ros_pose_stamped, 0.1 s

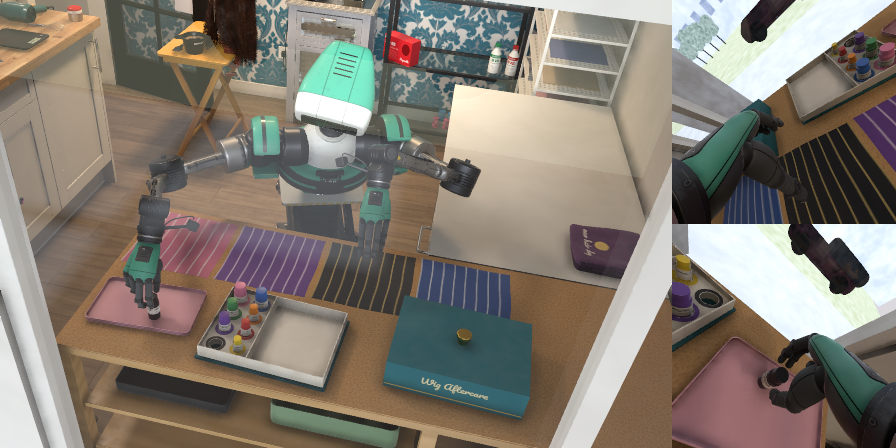R 645 -517 873, 0 0 -100, 96 -30 0, 42, tips 15 18 124, 24 75 125, 6 75 125, -10 40 66, -21 39 60. L 585 22 976, 0 0 -100, -96 29 0, 96, tips 15 12 123, 21 -106 124, 4 -106 125, -13 -107 122, -28 -104 102. Base. Camera 1880 -330 1993, -79 17 -59, 16 99 7
right_pose: {position: {x: 0.6445, y: -0.5169, z: 0.8729}, orientation: {x: 0.805, y: 0.594, z: -0.001, w: 0.002}}
right_gripper: {position: 0.0421}
right_thumb: {thumb_x: 0.0150, thumb_y: 0.0182, thumb_z: 0.1242}
right_index: {index_x: 0.0241, index_y: 0.0753, index_z: 0.1254}
right_middle: {middle_x: 0.0059, middle_y: 0.0753, middle_z: 0.1249}
right_ring: {ring_x: -0.0098, ring_y: 0.0403, ring_z: 0.0659}
right_little: {little_x: -0.0214, little_y: 0.0390, little_z: 0.0595}
left_pose: {position: {x: 0.5854, y: 0.0219, z: 0.9757}, orientation: {x: -0.594, y: 0.804, z: 0.001, w: 0.001}}
left_gripper: {position: 0.0960}
left_thumb: {thumb_x: 0.0151, thumb_y: 0.0120, thumb_z: 0.1231}
left_index: {index_x: 0.0211, index_y: -0.1057, index_z: 0.1242}
left_middle: {middle_x: 0.0040, middle_y: -0.1062, middle_z: 0.1253}
left_ring: {ring_x: -0.0125, ring_y: -0.1069, ring_z: 0.1215}
left_little: {little_x: -0.0281, little_y: -0.1044, little_z: 0.1022}
base: {forward: 0.0000, left: 0.0000, turn_left: 0.000}

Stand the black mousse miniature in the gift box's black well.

right_gripper: {position: 0.0353}
right_thumb: {thumb_x: 0.0150, thumb_y: 0.0232, thumb_z: 0.1242}
right_index: {index_x: 0.0241, index_y: 0.0713, index_z: 0.1254}
right_middle: {middle_x: 0.0059, middle_y: 0.0723, middle_z: 0.1249}
right_ring: {ring_x: -0.0098, ring_y: 0.0404, ring_z: 0.0658}
right_little: {little_x: -0.0208, little_y: 0.0389, little_z: 0.0590}
left_pose: {position: {x: 0.5853, y: 0.0220, z: 0.9758}, orientation: {x: -0.594, y: 0.804, z: 0.001, w: 0.001}}
